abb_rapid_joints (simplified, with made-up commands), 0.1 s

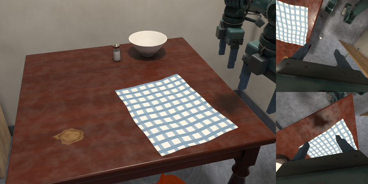R joints -49 83 68 125 -83 108 -139, 296 -413 197, 0 0 -100, 18 98 0, 89. L joints 114 1 -90 82 -69 90 -87, 402 -93 271, 4 -6 -100, -19 98 -6, 86. Torso joints 312. Camera 806 380 664, -20 -80 -56, -97 24 -1
T_ROB_R: MoveAbsJ [-49.0,83.0,68.4,125.0,-82.5,108.3,-139.5], v10, fine, tool0;
T_ROB_R: g_MoveTo 89.4;
T_ROB_L: MoveAbsJ [113.6,0.6,-89.6,82.1,-68.8,90.2,-86.6], v10, fine, tool0;
T_ROB_L: g_MoveTo 85.8;
Set_torso [311.7];

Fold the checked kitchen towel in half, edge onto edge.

T_ROB_R: MoveAbsJ [-49.5,81.6,65.9,119.0,-86.9,106.7,-128.8], v300, fine, tool0;
T_ROB_R: g_MoveTo 49.4;
T_ROB_L: MoveAbsJ [113.8,0.0,-92.4,89.2,-73.4,79.4,-60.1], v300, fine, tool0;
T_ROB_L: g_MoveTo 45.8;
